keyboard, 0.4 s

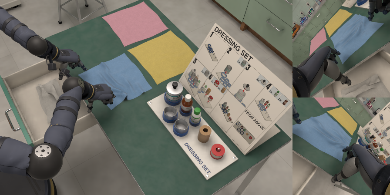R -182 1029 704, -3 100 -2, 78 3 62, 71, tips 15 -12 123, 15 104 124, 6 44 76, -10 40 66, -21 39 60. L -316 1028 860, -3 100 -1, -88 -3 -47, 70, tips 15 12 123, 16 -101 125, 6 -43 74, -10 -40 66, -21 -39 59. Base. Camera 1895, 0 82 58, 100 0 0

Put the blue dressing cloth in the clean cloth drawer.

R> a1 f5 s1 middle 0 0 -2 L> f5
